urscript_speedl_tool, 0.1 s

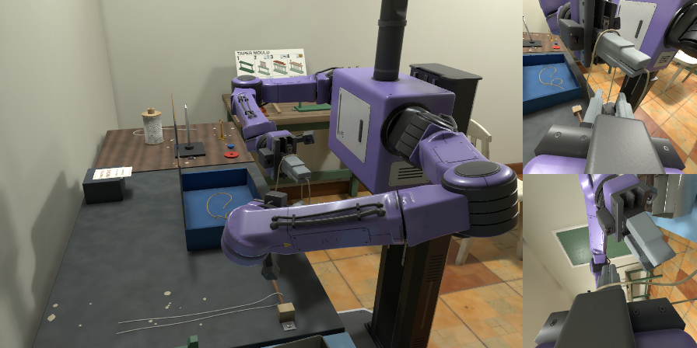R 77 339 730, 38 6 -92, -2 100 5, 0. L 57 409 729, 37 26 89, 92 0 -38, 27. Base. Camera 626, 0 42 91, 100 0 0

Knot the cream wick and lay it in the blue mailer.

speedl(in_tool([0.000, 0.000, 0.000, 0.00, 0.00, 0.00]), a=5) # right
rq_move(255) # right
speedl(in_tool([0.000, 0.008, 0.101, 0.00, 0.00, 0.00]), a=5) # left
rq_move(182) # left
set_base([0.000, 0.000, 0.00])
